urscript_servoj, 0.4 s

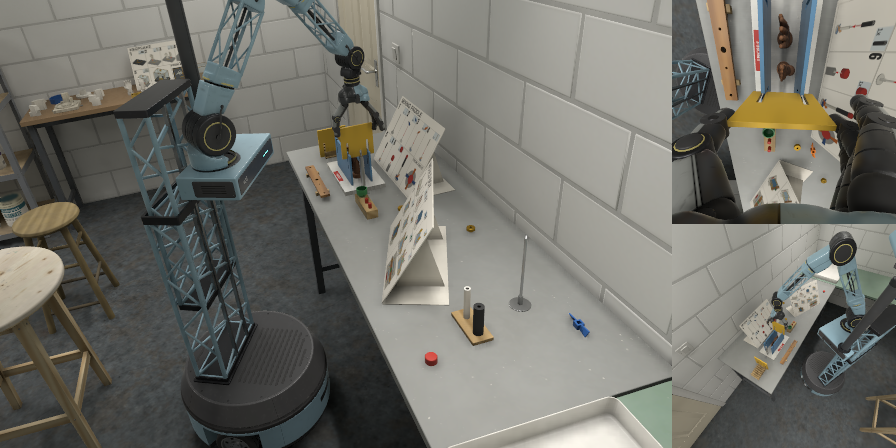R joints -48 28 3 114 -2 39 24, 440 456 247, 0 1 -100, 89 46 0, 126, tips 0 -78 176, 30 95 176, 0 71 178, -30 95 176. Torso joints 643. Base. Camera 855 -1483 1034, -23 82 -52, 97 21 -11
servoj([-0.8351, 0.4811, 0.0472, 1.9821, -0.0273, 0.6738, 0.4252])
rq_move(45)
set_thumb([0.000, -0.078, 0.176])
set_index([0.030, 0.095, 0.176])
set_middle([0.000, 0.071, 0.178])
set_ring([-0.030, 0.095, 0.176])
set_torso([0.643])
set_base([0.000, 0.000, 0.0000])

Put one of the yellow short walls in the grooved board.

servoj([-0.8530, 0.5459, 0.0271, 2.0005, -0.0167, 0.5872, 0.4169])
rq_move(69)
set_thumb([0.000, -0.056, 0.178])
set_index([0.030, 0.096, 0.176])
set_middle([0.000, 0.037, 0.178])
